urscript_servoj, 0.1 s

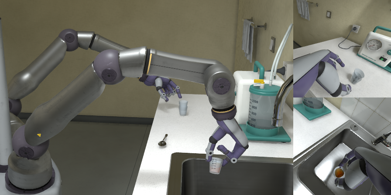R joints 29 29 61 -10 67 -1, 464 -573 59, -30 29 -91, 84 -37 -40, 12, tips 17 25 137, 25 75 138, 6 33 87, -11 28 77. L joints -13 44 76 21 14 17, 699 42 64, 12 -74 -66, -98 -21 5, 33, tips 17 -14 137, 26 -89 138, 6 -36 99, -11 -31 89. Camera -203 -1362 525, 46 84 -27, 88 -48 1
servoj([0.5000, 0.5072, 1.0701, -0.1752, 1.1656, -0.0226]) # right
rq_move(226) # right
set_thumb([0.017, 0.025, 0.137]) # right
set_index([0.025, 0.075, 0.138]) # right
set_middle([0.006, 0.033, 0.087]) # right
set_ring([-0.011, 0.028, 0.077]) # right
servoj([-0.2296, 0.7660, 1.3268, 0.3597, 0.2482, 0.3030]) # left
rq_move(176) # left
set_thumb([0.017, -0.014, 0.137]) # left
set_index([0.026, -0.089, 0.138]) # left
set_middle([0.006, -0.036, 0.099]) # left
set_ring([-0.011, -0.031, 0.089]) # left

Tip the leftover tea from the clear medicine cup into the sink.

servoj([0.3877, 0.5605, 1.0730, -0.4753, 1.2555, 0.1390]) # right
rq_move(254) # right
set_thumb([0.018, 0.029, 0.136]) # right
set_index([0.024, 0.070, 0.137]) # right
set_middle([0.005, 0.032, 0.087]) # right
set_ring([-0.011, 0.028, 0.078]) # right
servoj([-0.2294, 0.7658, 1.3266, 0.3615, 0.2489, 0.3013]) # left
set_thumb([0.016, -0.013, 0.137]) # left
set_middle([0.005, -0.036, 0.099]) # left
set_ring([-0.011, -0.031, 0.088]) # left
